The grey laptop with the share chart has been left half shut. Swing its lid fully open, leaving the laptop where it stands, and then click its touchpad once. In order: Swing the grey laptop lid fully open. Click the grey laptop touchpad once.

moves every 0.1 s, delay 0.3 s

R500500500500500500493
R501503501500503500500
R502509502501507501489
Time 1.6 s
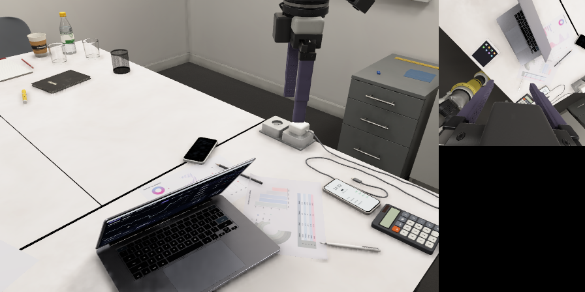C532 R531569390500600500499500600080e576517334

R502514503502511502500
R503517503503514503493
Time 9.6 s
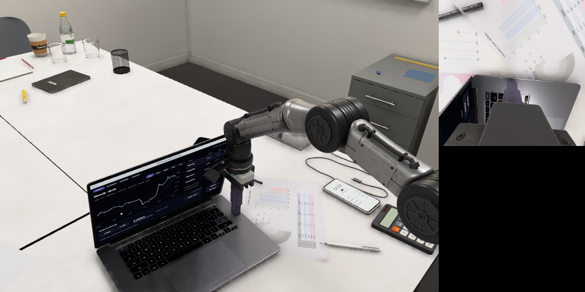C532 R512669438501600499558499418000e547574384

hold
hold
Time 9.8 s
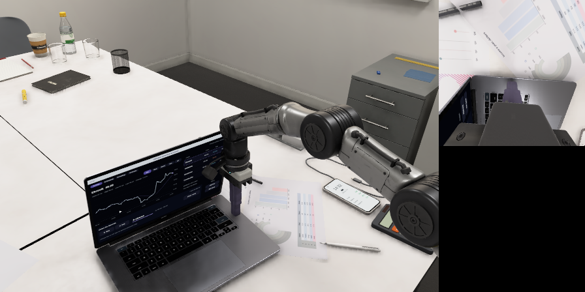C532 R512669439504600495558493419000e546578386

R503512495502499502500
R502508495505498504500
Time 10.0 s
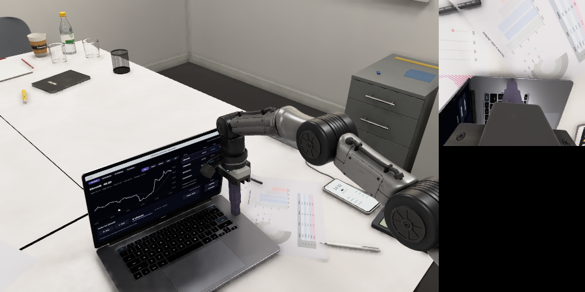C532 R512669439506599491558490419000e545581387

R501502494508497506500
R499495492511496508500
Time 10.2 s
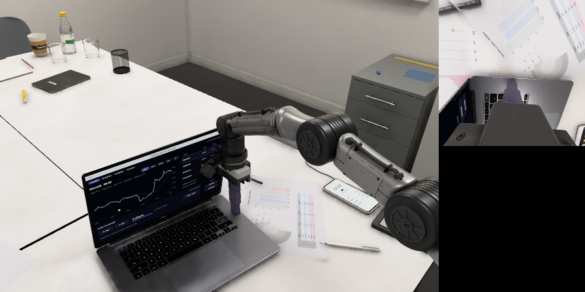C532 R512669439506599492558490419000e545581387

R496488493514495509500
R494483495515495509500
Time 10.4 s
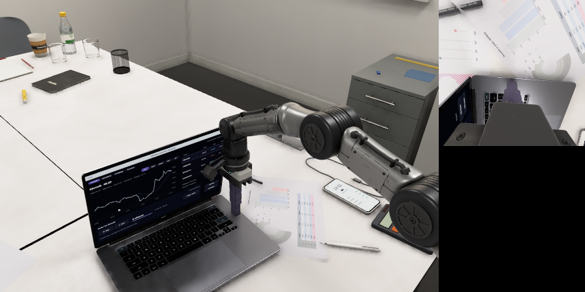C532 R512669438503600495559494419000e547576385

R492483494515495509500
R490483493515495509500
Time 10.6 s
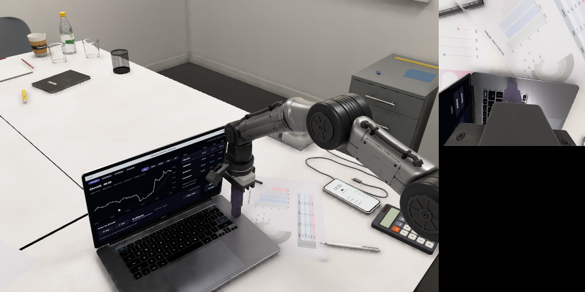C532 R512669437497600505561506421000e548569381

R489484492514494509500
R488484492514494509500
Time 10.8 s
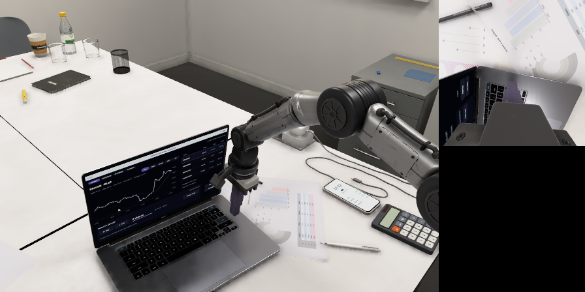C532 R511665436490598516563519425000e550561377

R487485492515494510500
R485485491515494510500
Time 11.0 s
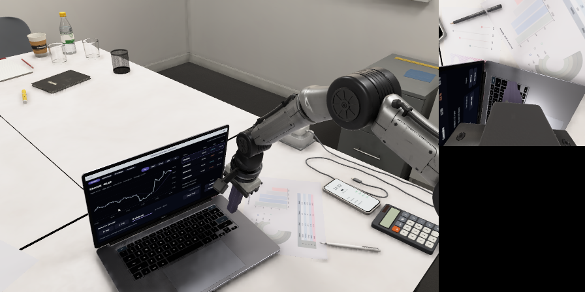C532 R509662434482595527564532430000e552555372

R484484490514494509500e505496481
R483484490514494509500e506501480
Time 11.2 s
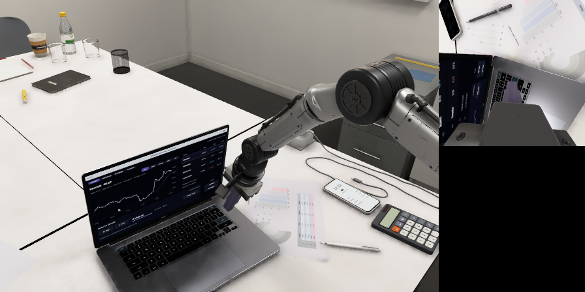C532 R506658432475590535565543437000e553551368

R482485489515494509500e504502482
R482485489515494510500
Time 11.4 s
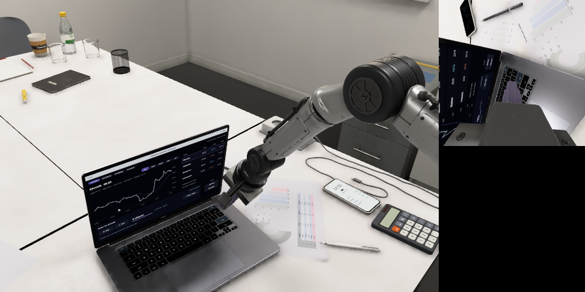C532 R503655430466583544564555446000e554549364

R482485489514494510500
R481485489514494510500
